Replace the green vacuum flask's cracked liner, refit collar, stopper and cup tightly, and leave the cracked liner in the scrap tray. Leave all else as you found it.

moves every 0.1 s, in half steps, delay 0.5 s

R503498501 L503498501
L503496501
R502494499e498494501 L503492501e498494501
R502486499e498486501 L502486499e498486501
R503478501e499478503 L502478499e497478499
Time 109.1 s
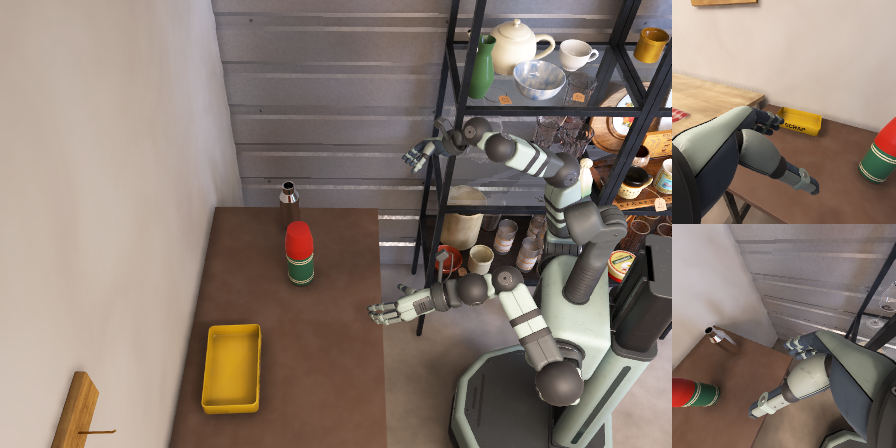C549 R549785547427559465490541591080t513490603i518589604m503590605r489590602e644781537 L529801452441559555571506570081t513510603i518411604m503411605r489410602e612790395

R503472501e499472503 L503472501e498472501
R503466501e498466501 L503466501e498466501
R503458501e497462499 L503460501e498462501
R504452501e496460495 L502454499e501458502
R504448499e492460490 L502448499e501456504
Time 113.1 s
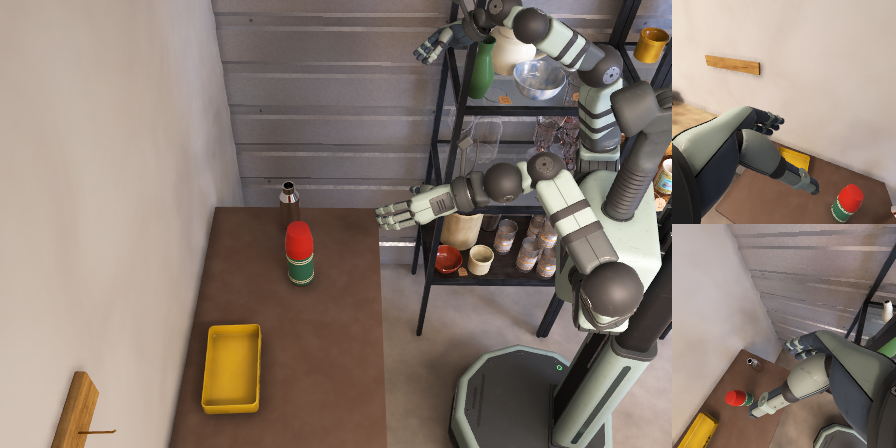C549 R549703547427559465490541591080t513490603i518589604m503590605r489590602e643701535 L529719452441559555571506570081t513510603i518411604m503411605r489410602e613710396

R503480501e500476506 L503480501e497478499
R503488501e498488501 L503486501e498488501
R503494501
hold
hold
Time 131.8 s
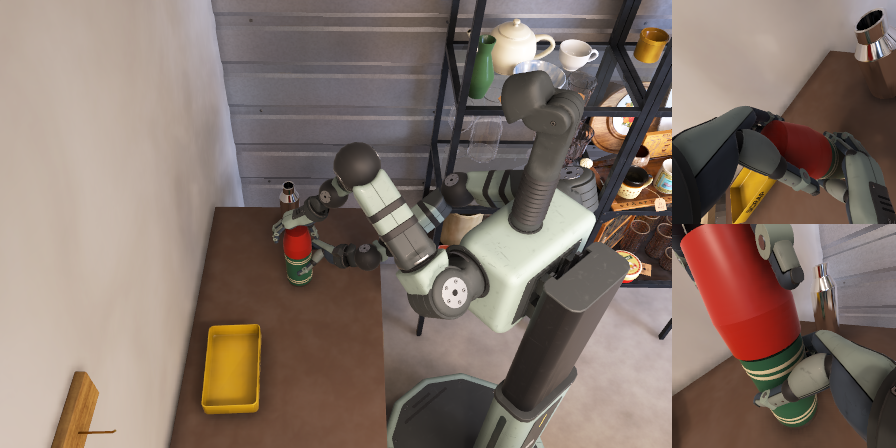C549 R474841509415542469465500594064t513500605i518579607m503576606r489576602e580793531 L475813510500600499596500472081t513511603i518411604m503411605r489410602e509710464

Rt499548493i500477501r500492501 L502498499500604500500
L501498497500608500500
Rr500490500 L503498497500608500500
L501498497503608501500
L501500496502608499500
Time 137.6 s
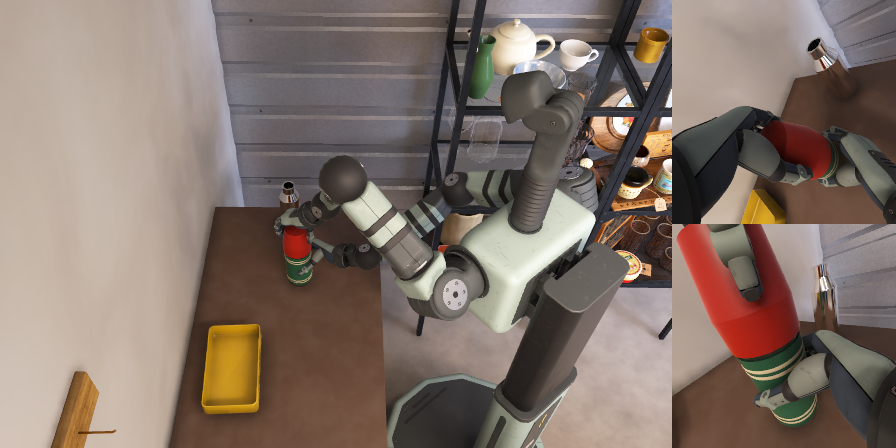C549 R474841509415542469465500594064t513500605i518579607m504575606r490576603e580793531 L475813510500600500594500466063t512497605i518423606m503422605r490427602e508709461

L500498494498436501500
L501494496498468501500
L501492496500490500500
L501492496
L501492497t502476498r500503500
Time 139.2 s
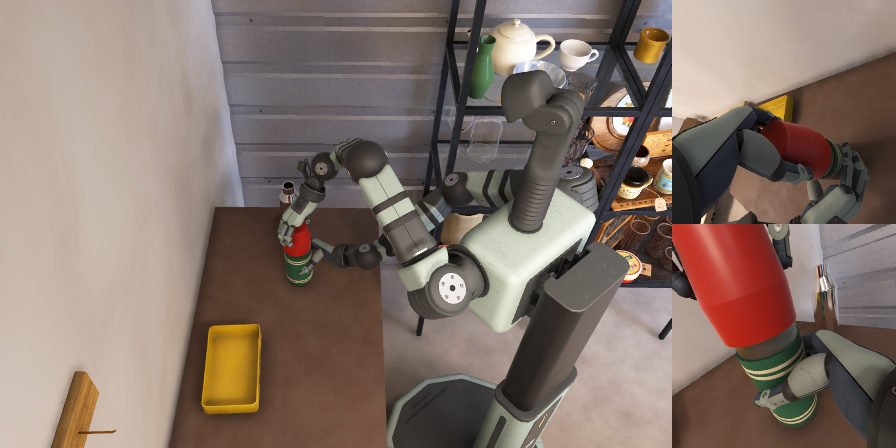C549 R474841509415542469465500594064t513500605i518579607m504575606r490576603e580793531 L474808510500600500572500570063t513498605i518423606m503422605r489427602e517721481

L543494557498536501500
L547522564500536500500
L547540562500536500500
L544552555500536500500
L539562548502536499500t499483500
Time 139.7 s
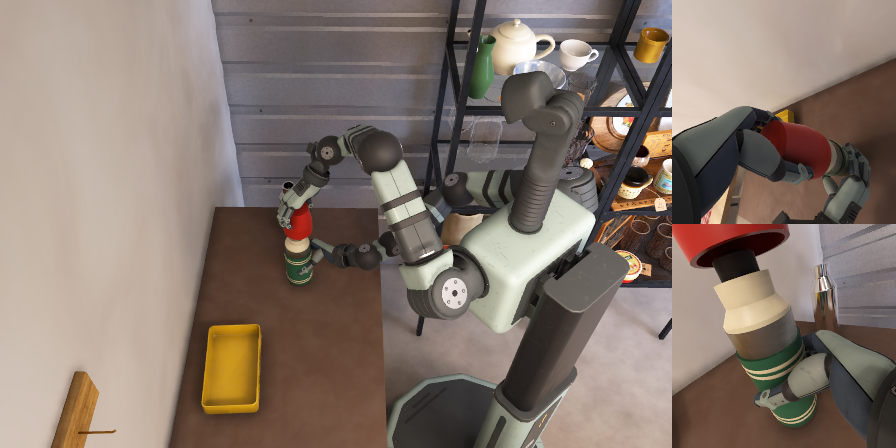C549 R474841509415542469465500594064t513500605i518579607m504575606r490576603e580793531 L478794514500600500586500551063t514498605i517423605m503422605r489427602e525711477

L533568542502536499500
L526574533500536500500
L522580526500536500500
L518584521502538499500e480550522
L513584514503536501500e477552518
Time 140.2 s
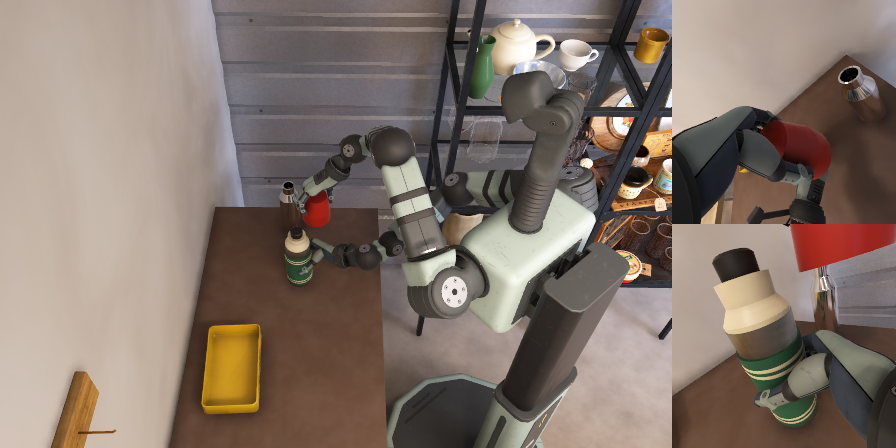C549 R474841509415542469465500594064t513500605i518579607m504575606r490576603e580793531 L488804530500600499598500522063t514498605i517423605m503422605r489427602e530715483

L510580509502534499500
L508572506502532499500e473550509
L505562502500524500500e470550506
L502550499500514500500
L502536499
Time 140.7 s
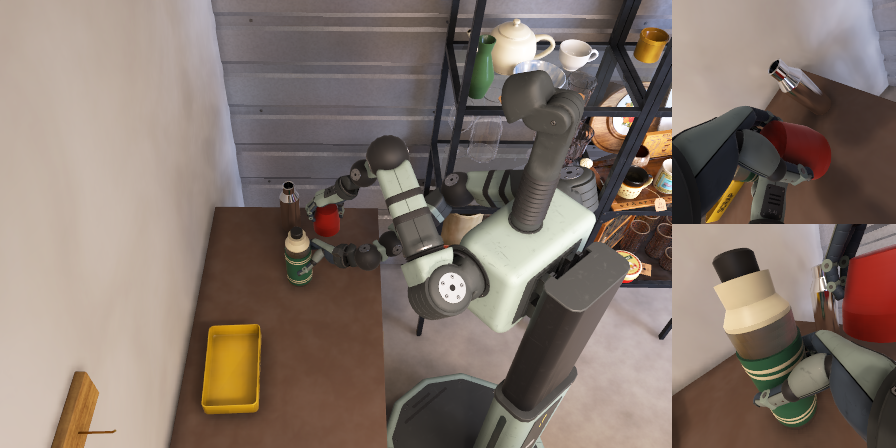C549 R474841509415542469465500594064t513500605i518579607m504575606r490576603e580793531 L494826538500600499599500487063t513498605i517423605m503422605r489427602e528726489

L501524497
hold
L502500499
hold
hold
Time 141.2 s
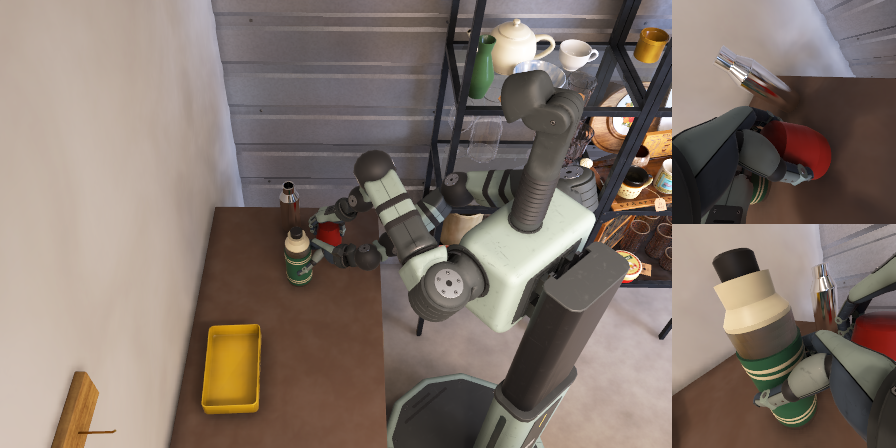C549 R474841509415542469465500594064t513500605i518579607m504575606r490576603e580793531 L495844539500600499594500465063t513498605i517423605m503422605r489427602e522738492

L502500499500504500500t499488500i500506500m501503500r501501500
L502500499500506500500t500497500i500501500m500501500r500501500
L501500497500504500500t500501500i500499500m500499500r500499500
L501500497500504500500
L499500498500506500500t500501500i500499500m500499500r500498500
L500496500500506500500i500499500m500499500
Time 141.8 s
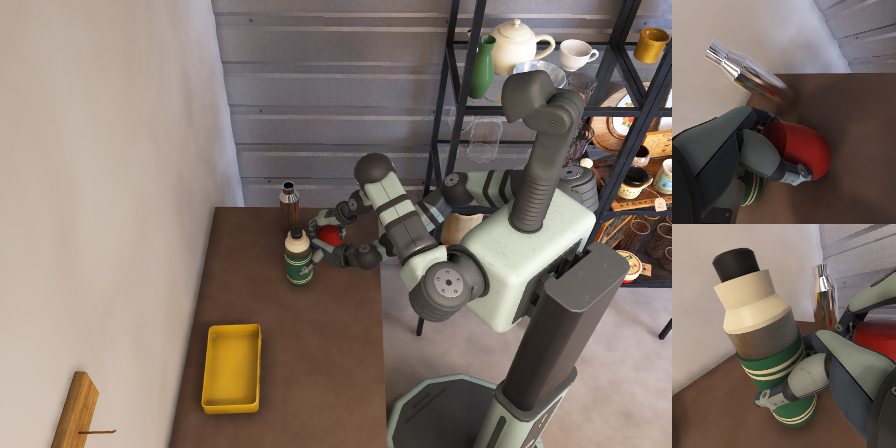C549 R474841509415542469465500594064t513500605i518579607m504575606r490576603e580793531 L495846539500600500593500464063t513498605i517423605m503422605r489427602e522741493

L502478499500504500500t500503500i500496500m500496500r500496500
R502500499 L501460497501506502500t500507500i500493500m500493500r500490500
L501442497501518502500t500509499i500491499m500491500r500488500
L501430497500530500500r500490500
L499418496500544500500r500493499
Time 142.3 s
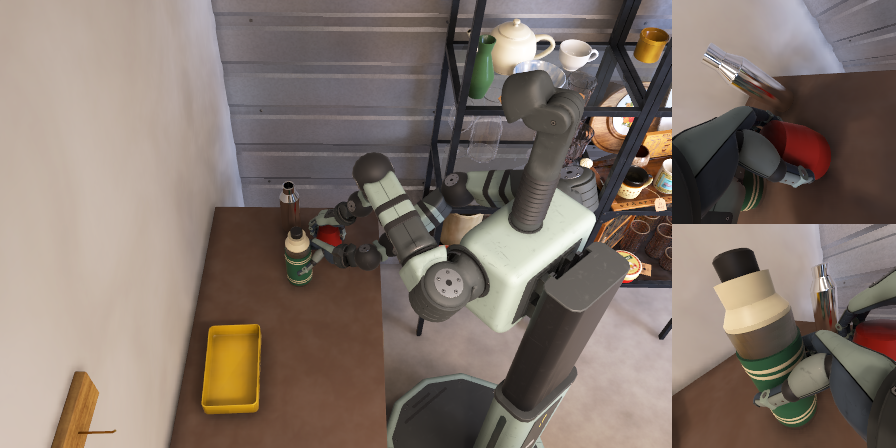C549 R474841509415542469465500594064t513500605i518579607m504575606r490576603e580793531 L495846539500600499592500460067t513501605i517421605m503420605r489425602e522740492

L494410489500554500500
L489406480500558500500t500501500
L482410472499558498500
L474416462499560498500
L469424451500560500500
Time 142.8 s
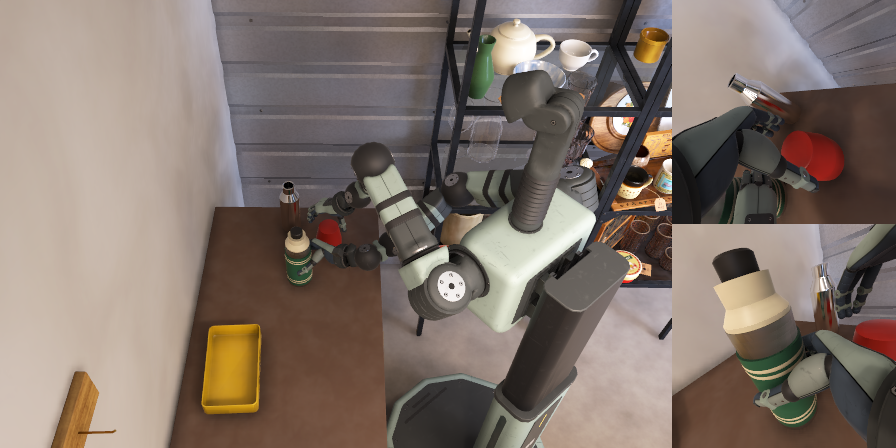C549 R474841509415542469465500594064t513500605i518579607m504575606r490576603e580793531 L495829539499600500580500440081t513509604i518411604m503411605r489412602e520724484

L460436440500560500500
L456450433500560500500
L454466433500556500500
L457478436498552501500
L462490445498538501500
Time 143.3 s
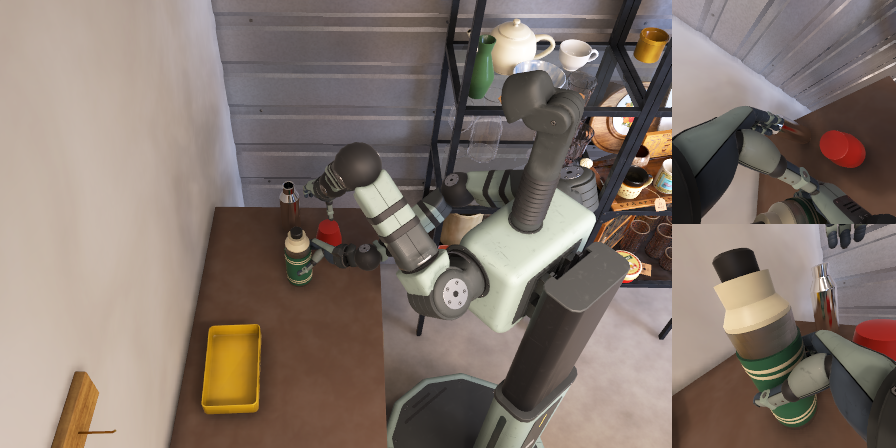C549 R474841509415542469465500594064t513500605i518579607m504575606r490576603e580793531 L490807532500600500541500409081t513510603i518411604m503411605r489410602e512708464

L473502457500524500500
L485510474500512500500
L495514491
L501512497
hold
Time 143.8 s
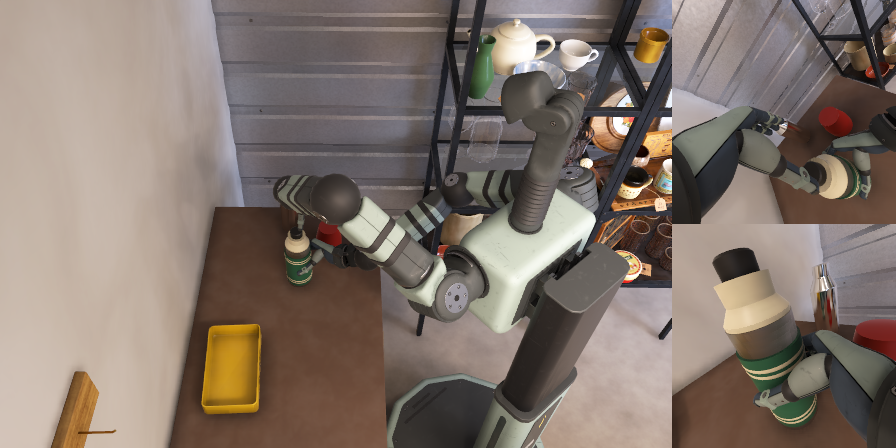C549 R474841509415542469465500594064t513500605i518579607m504575606r490576603e580793531 L478797514500600500489500401081t513510603i518411604m503411605r489410602e501706441

hold
hold
hold
hold
L503500501
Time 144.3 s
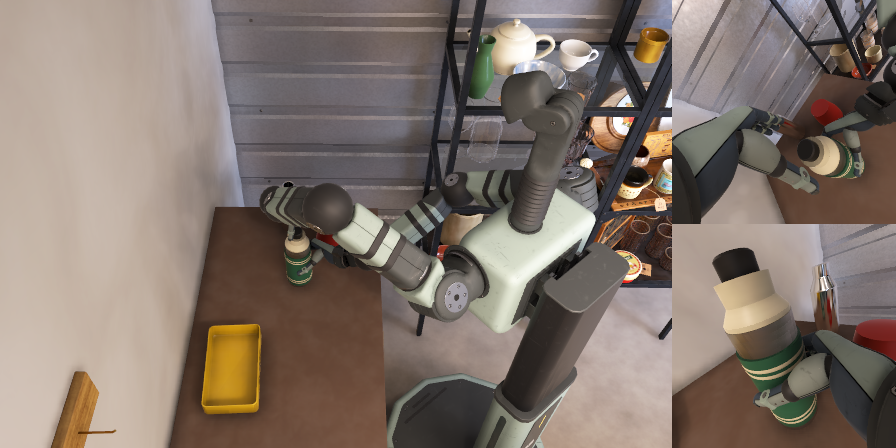C549 R474841509415542469465500594064t513500605i518579607m504575606r490576603e580793531 L475800509500600500482500402081t513510603i518411604m503411605r489410602e498708438

L503500503
L503498503
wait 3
Lr501502501
Li501500500m501500500r500519501
Li502500500m502500500r501545489
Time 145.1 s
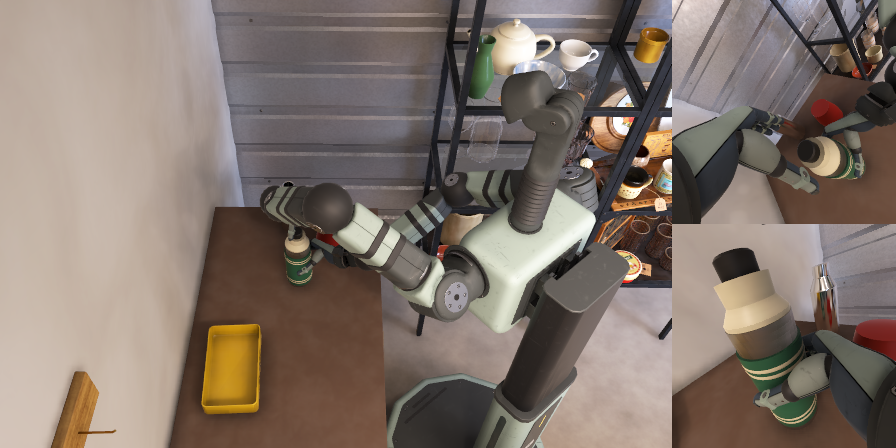C549 R474841509415542469465500594064t513500605i518579607m504575606r490576603e580793531 L475800509500600500482500402081t513510603i518411604m503411605r489410602e498709438

Lr502553463
Lr502536455
Lr502513465
Lr501501488
Lr500500495
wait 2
L503512497t500497501i500506501m500503500
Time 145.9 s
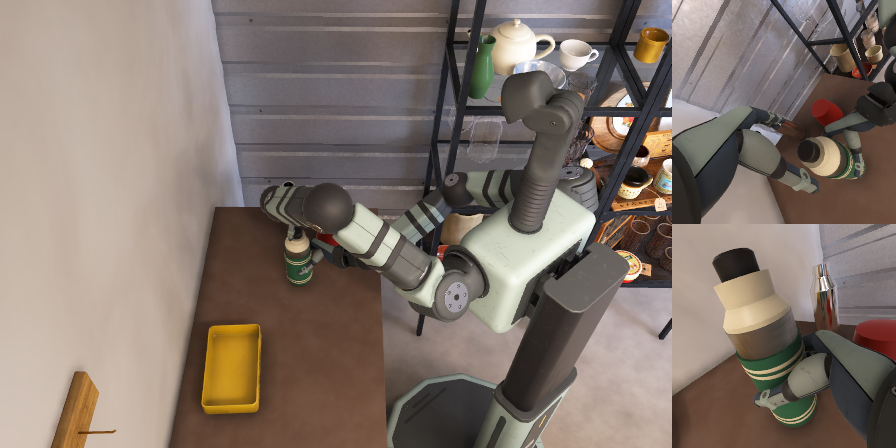C549 R474841509415542469465500594064t513500605i518579607m504575606r490576603e580793531 L475800509500600500482500402081t513510603i519411604m505411605r491466565e498709438

L503524497t500494501i500510501m500507500
L501530497t500491501i500512501m500510500
L501530497t500489500i500511500m500511500
L502524499t499489500i500511500m500511500
L502516499t499489500i500504500m500511500
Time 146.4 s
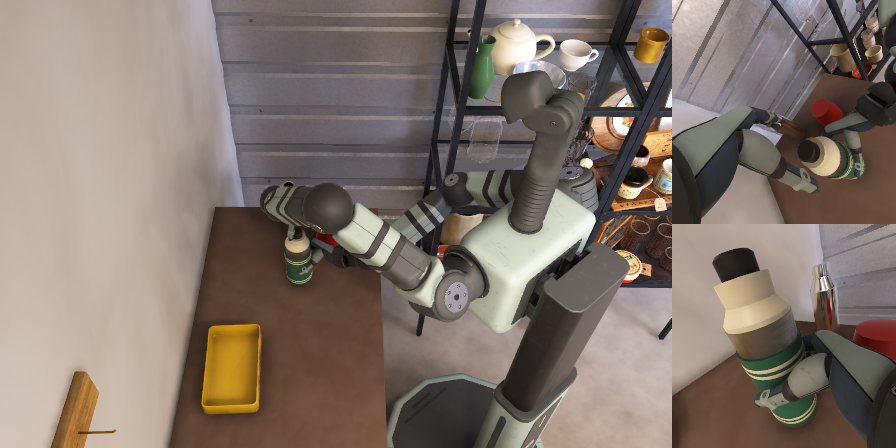C549 R474841509415542469465500594064t513500605i518579607m504575606r490576603e580793531 L475800509500600500482500402081t513510603i519411604m505411605r491466556e498709438

Lt500495500i501504500m500505500
Lt500495500i501503500m500505500
Lt500496500i500503500m500501500
Lt500499500i500501500
Rt498545494i500481501m500481497r501490500 Lt500497500i500502500m500503500
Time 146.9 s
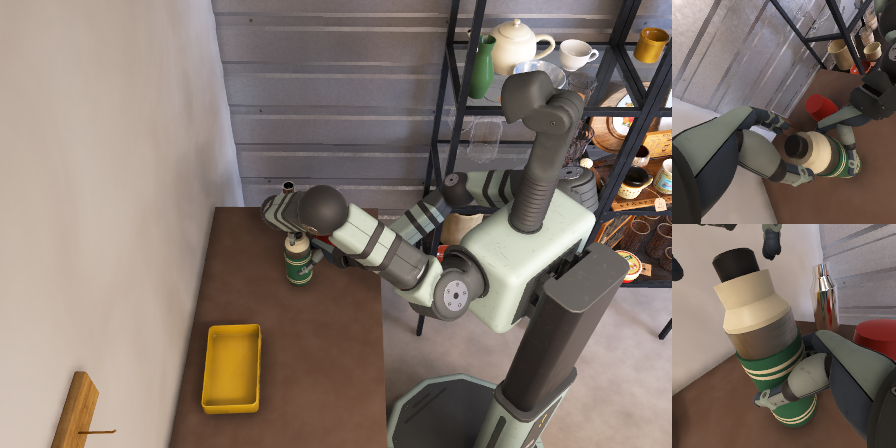C549 R474841509415542469465500594064t513500605i518579607m504575606r490576603e580793531 L474808509500600500482500402057t513496604i519429605m505425605r491466556e495713440

Rt498539497i500485502m500482498 Lt500496500i500505500m500505500
Rt497535498i500487501m500483498r500491500
Rt497532499i500488502m500484498 Lt500496500i500505500m501505500
Rt497531499i500487502m500485498r500493500 Lt500496500i500505500m501505500
Rt497530500i501488502m500487498 Lt500496500i500506500m500505500
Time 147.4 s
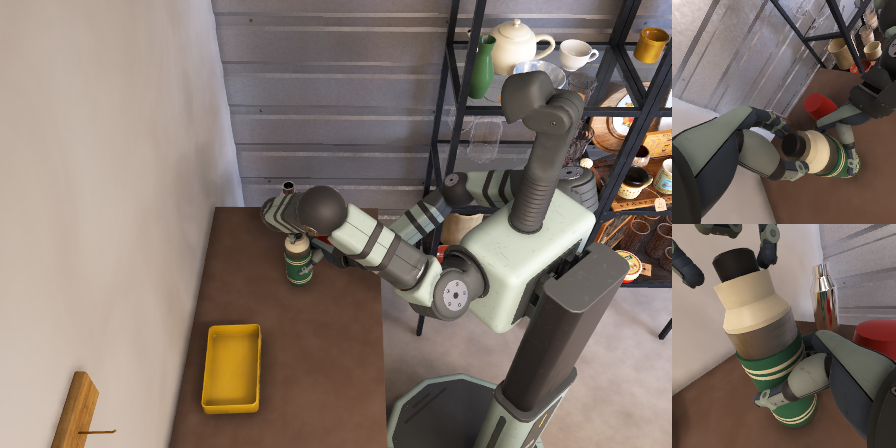C549 R474841509415542469465500594064t513500605i518579607m504575606r490576603e580793531 L474809509500600500482500402046t513490605i520432605m505431605r491466556e495713440

Rt497529501i501489502 Lt500496500i500506500m500505500
Rt497528501i501490502m500488499r500494500 Lt500496500i500501500m500505500
Lt500496500m500505500
Lt500499500i500502500m500501500
Rt497528501i500491502 L504500499t501487497i499510498m500506497r500500499
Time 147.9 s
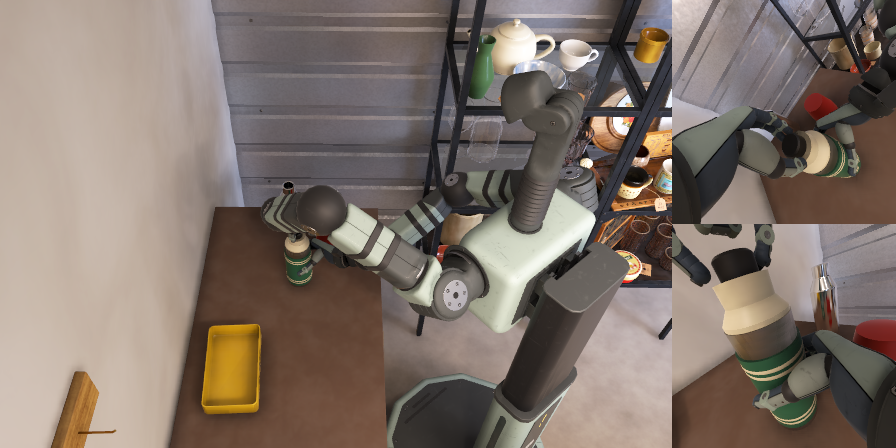C549 R474841509415542469465500594068t513498605i518583606m504575607r490576603e580793531 L474808509500600500482500402032t513484605i520440606m506439605r491466556e495713440

Rt498528501r500495500 Lt502477493i498515496m499511495r500500497
Lt502475492m499512495
R502504499t498527501 L502498499t503475491i498515495m499512495
R502508499 L502496499t503475491i498516495r500500498
R502512499 L504492499t503474491m500513495r500500498
R502514499 L502486499t504471489i498518494m500514494r500500498
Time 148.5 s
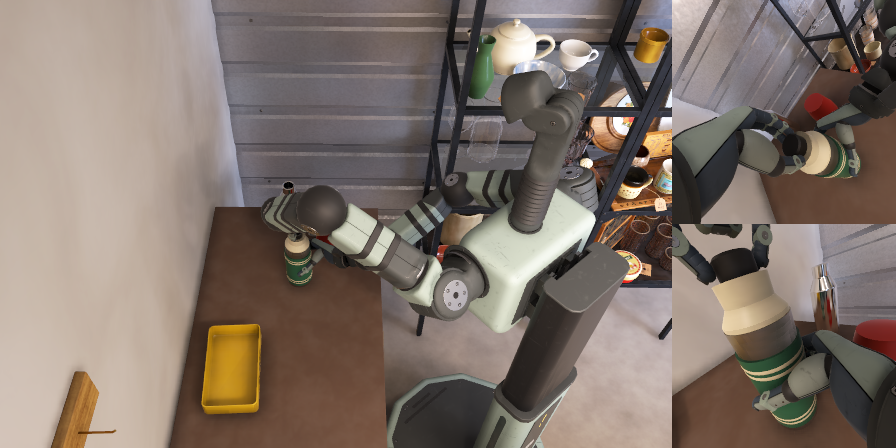C549 R474841509415542469465500594069t512497605i518582607m504575607r490576603e580793531 L474809509500600500482500402026t513481605i520442606m505443605r491466555e495713440

L503482501t504468487i498520494m500516494r500500498
R503514501 L503476501t504467486i497520493m500516493r500499498
R504510501 L502480499r500499498
R503506501 L501484502t505467486r500499498e501498491
R502502499 L501488502
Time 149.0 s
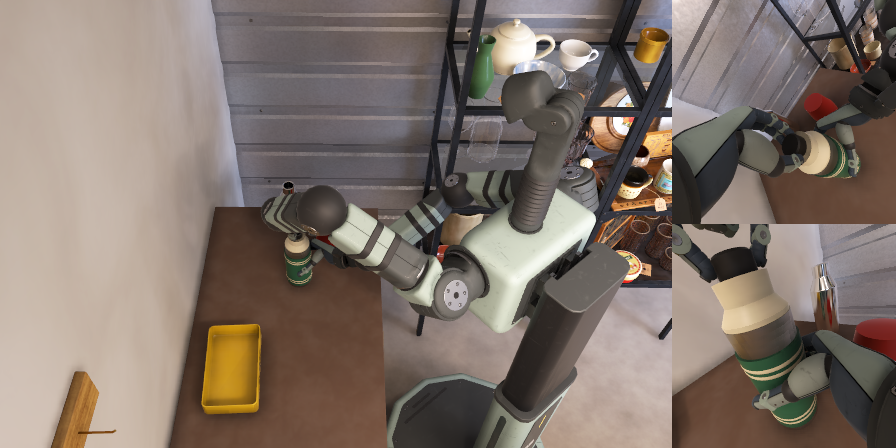C549 R474841509415541469465500594068t513497605i519582606m504575607r490576603e580793531 L475808509500600499482500402024t512480604i520442606m504444605r491466551e495713440

R504498501 L502492499
L502494499r500499499
hold
hold
hold
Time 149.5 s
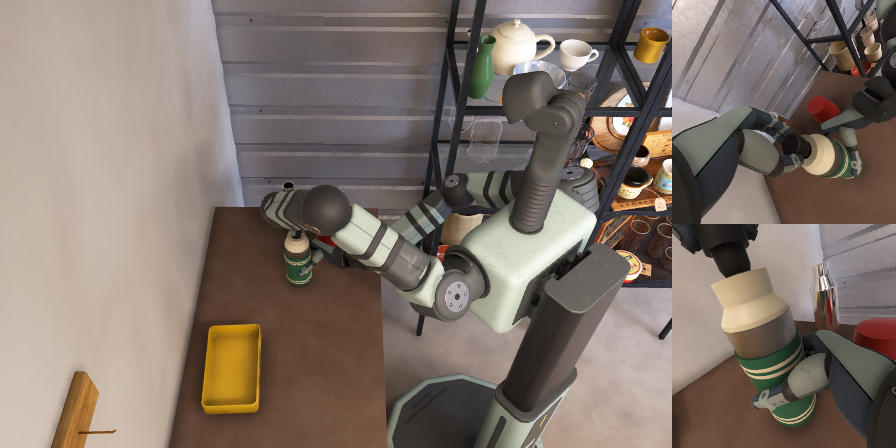C549 R474841509415542469465499594068t514498605i519582606m504575607r490576603e580793531 L475804509500600500482500402023t511479604i520443606m504444605r491465549e496711439

L506492487t505470488i498518494m500514494
L508488474501504502500t504475491i499515495m501511496
L509496463501512502500t503479493i499513496m501509497
R502500499 L509506457500520500500t502481494i498512496m501508497
L508514455499528498500t502483496i498511497m500507498
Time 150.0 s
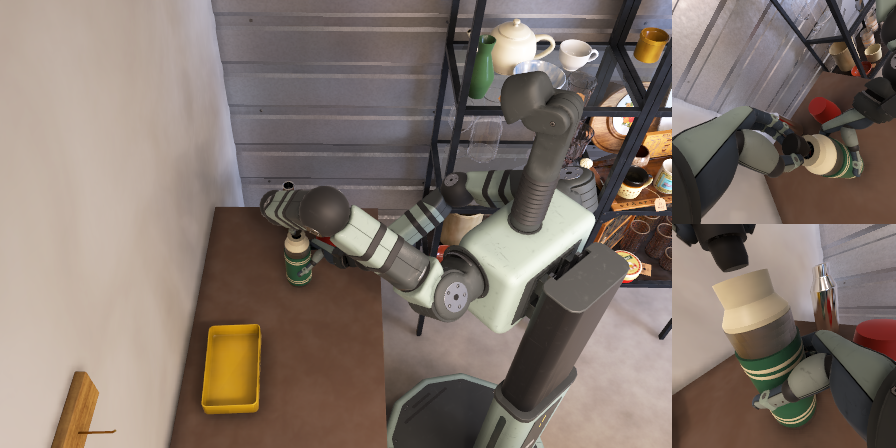C549 R474841509415542469465500594068t513498605i518582606m504575607r490576603e580793531 L474803509500600500482500402023t512479604i520443606m504444605r491464547e497710438

L509522457500534500500t502485496i498510497m500506498
L507528459500536500500t502485496
Rt499526501i499491502m499488498r501494500 L507530464500536500500t502486497i498509498m500505498
L505536466498536501500t502487497
L507540470498536501500
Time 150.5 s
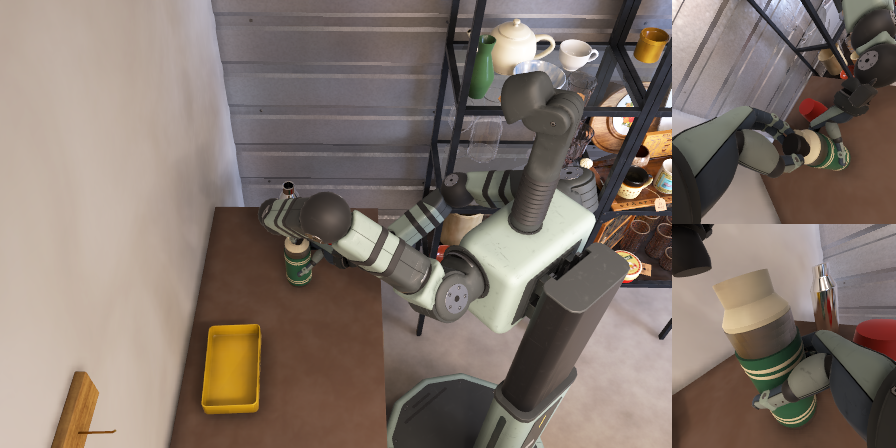C549 R474841509415542469465499594068t513498605i518582606m504575607r490576603e580793531 L476803499500600500468500405024t512480604i520443606m505444605r491464547e497709432

L508542474500538500500m500504499
L507542477500536500500t502487497
L504544480500534500500
L505546484500536500500
L506546485500538500500
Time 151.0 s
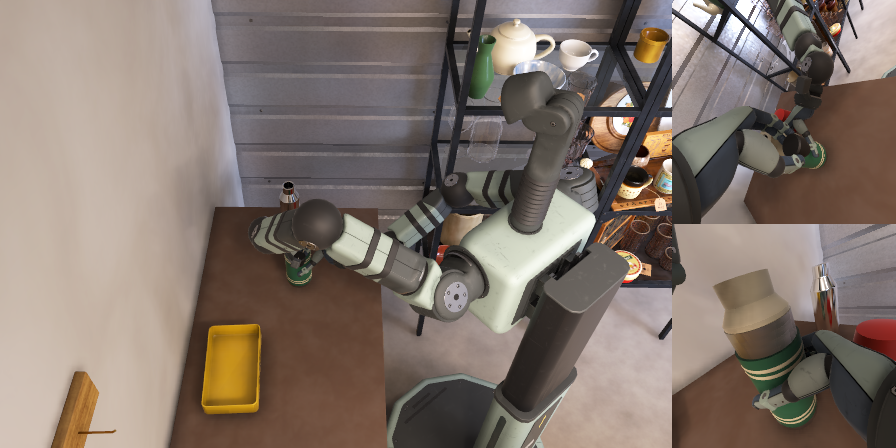C549 R474841509415542469465499594068t513498605i518583606m504575607r490576603e580793531 L477813489500600500437500422025t513481604i520443606m505444605r491464547e492715434

L504546488500536500500
L505546490500534500500
L506548492500536500500
L504548494501536502500
L502546495501536502500
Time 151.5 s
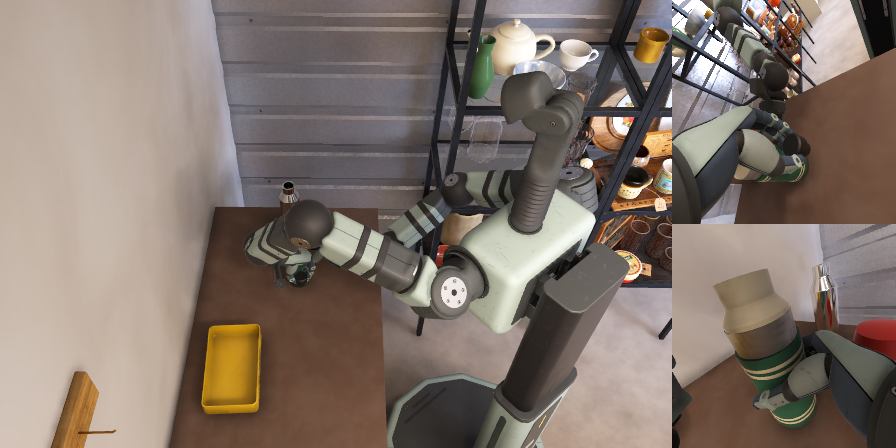C549 R474841509415542469465499594068t513498605i518583606m504575607r490576603e580793531 L478826484500600500414500449025t513481604i520443606m505444605r491464547e488724443

L502542495500534500500
L503540497500532500500t501488498
L504536499501524502500
L503532497499516503500i499508498
L502528499t501487497
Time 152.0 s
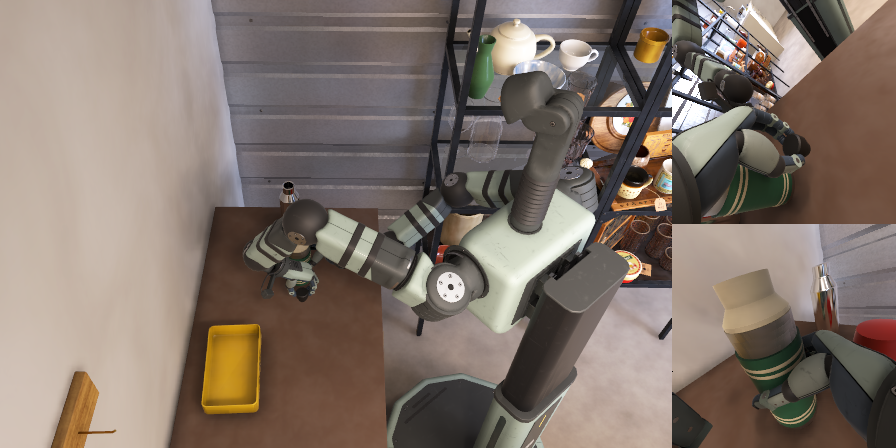C549 R474841509415542469465499594068t513498605i518583606m504575607r490576603e580793531 L479839481500600500402500481025t513481604i520443606m505444605r491464547e487736454

L502522499500502500500
L502512499
hold
hold
L502500499500502500500t501494499i499504499m500502499
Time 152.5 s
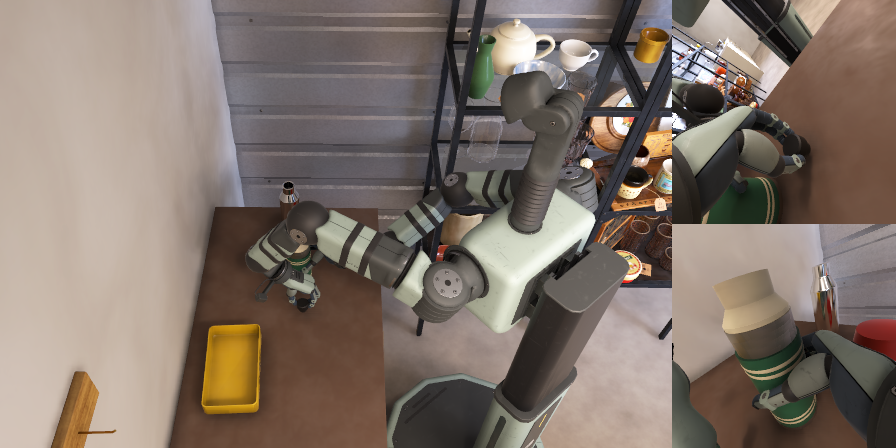C549 R474841509415542469465499594068t513498605i518583606m504575607r490576603e580793531 L479849481499600500400499501025t513481605i520443606m505444605r491464547e488745461

L502500499500504500500t500499500i500500501m500501500
L502502499500504500500t500501500i500499500m500499500
L502502499500504500500
L502500499500506500500t500501500i500499499m500499500
Ri501490502r499494500 L504498499500506500500t500501500m500498500
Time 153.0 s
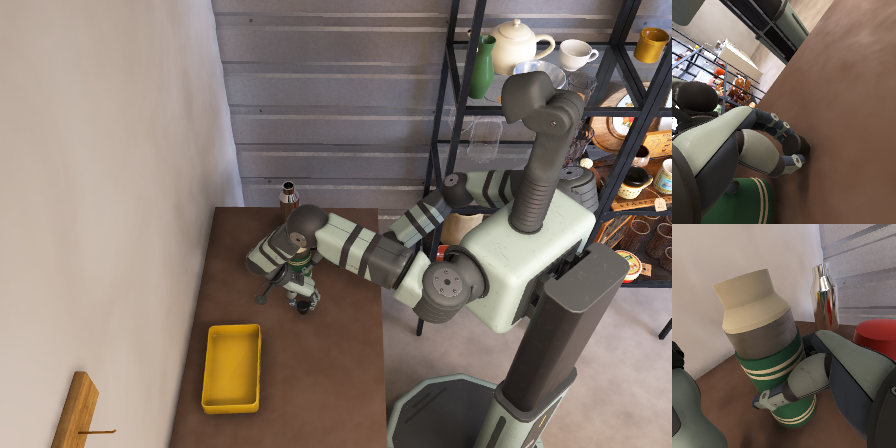C549 R474841509415542469465499594068t513498605i518583606m504575607r490576603e580793531 L479850481500600500400500502025t513481605i520443606m505444605r491464547e487747461

L504498499500506500500t500505500i500495500m500494500
L502494499t500507500i500492500m500490500r500501504
L502478499501504502500t500510500i499490500m500489500r500502505
L502458499501506502500t500510500i499489500m500488500r500502506
L503432503500512500500t500511500i499489500m500489500r500501504
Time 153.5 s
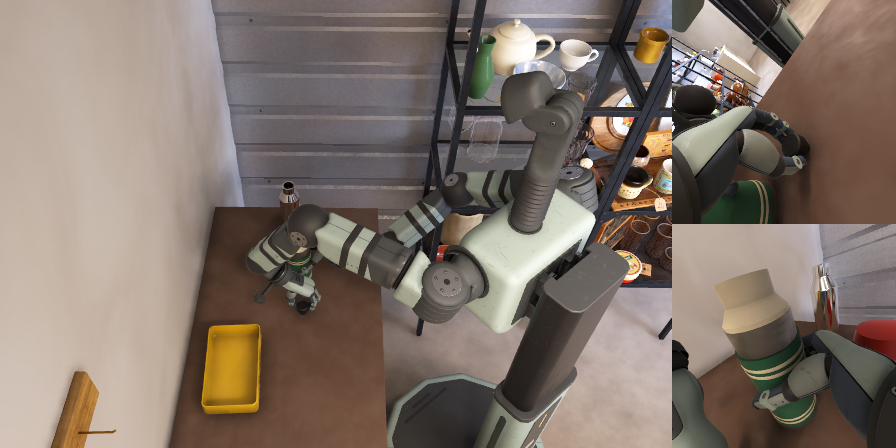C549 R474841509415542469465499594068t513498605i518583606m504575607r490576603e580793531 L478851481500600500400500507029t513483605i521441606m505443605r491464547e488748462

L502410506498522501500t500511500i500489500m500489500r500500503
L501400510498532501500t500512500i500489500m500489500
L501402516500540500500m500492500
L500404525500544500500t500503500r500500501
L499408534500544500500
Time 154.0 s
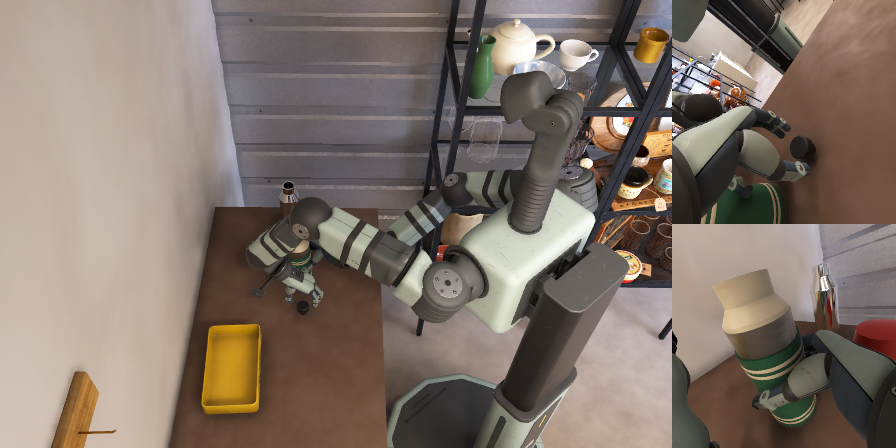C549 R474841509415542469465499594068t513498605i518582606m504575607r489576603e580793531 L478842481500600500401500514056t512496605i520427606m505427606r491466553e490740463

L497416547499542498500
L495426559497542499500
L493442568500540500500e507516521
L494460570500536500500
L496480563500528500500
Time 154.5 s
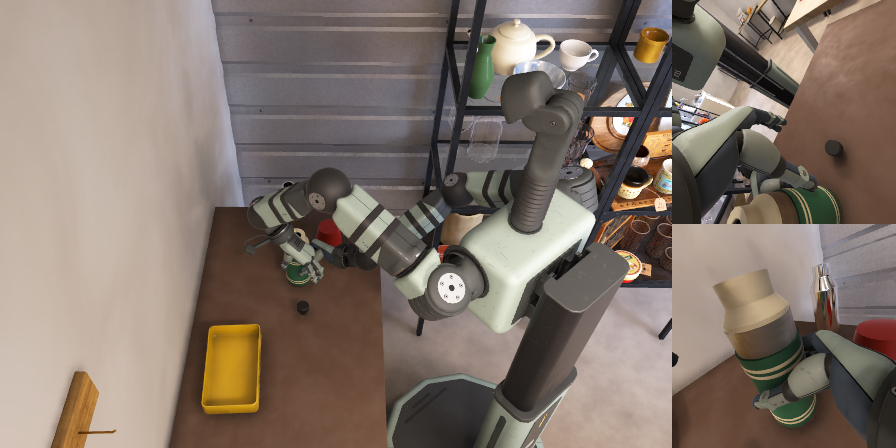C549 R474841509415542469465499594068t513498605i518582606m504575607r489576603e580793531 L478815487499600500413499549078t512507604i520416606m505416606r491466555e500725467

L496498550500516500500
L499508528
L503514508501502502500
L504510501
L504504499
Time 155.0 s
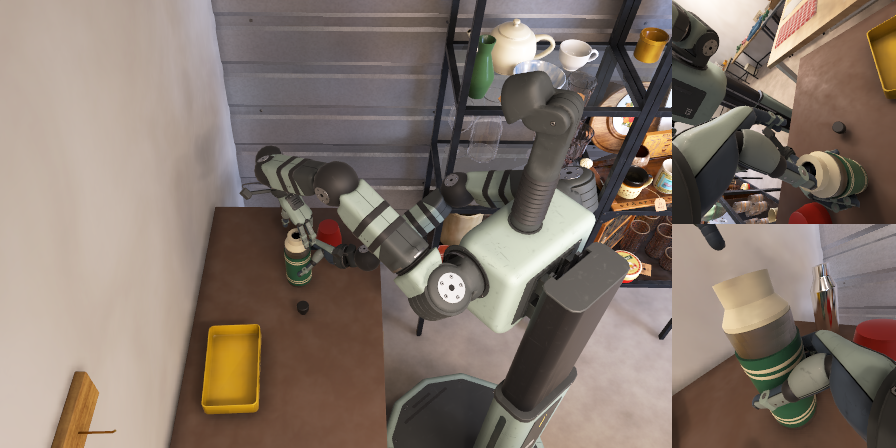C549 R474841509415542469465499594068t513498605i518582606m504575607r489576603e580793531 L475802505500600500435500576078t512506605i520416606m505416606r491466555e502729473

hold
hold
hold
hold
hold
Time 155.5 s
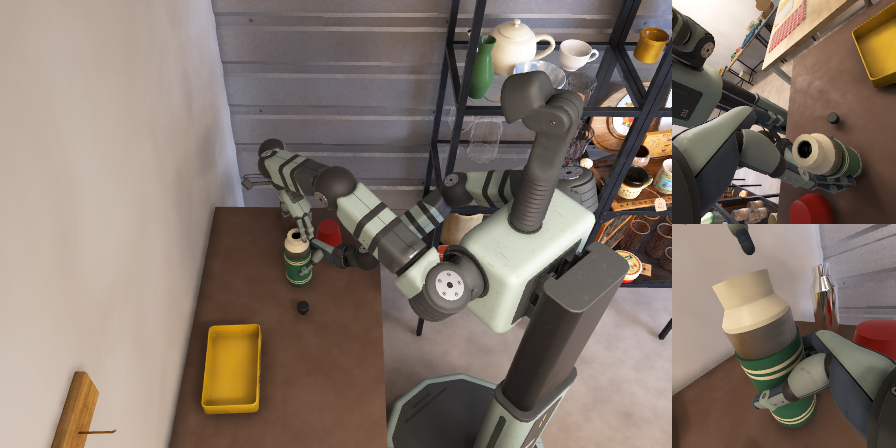C549 R474841509415542469465499594068t513498605i518582606m504575607r489576603e580793531 L475804509500600500438500578078t512506605i520416606m505416606r491466555e501734475

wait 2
L503512497t500497500i500501500m500503500
L503526497t500493500i500504500m500504500
Ri499490502r501494500 L501532497t500496500i500508500m500504500
L502530499t500497500i500508500m500504500
L504524499t500496500i500502500m500504500
L504516499i500502500m500504500
L504506499t500499500i500498500m500500499
Lt500497500i500501499m500502499r500500499
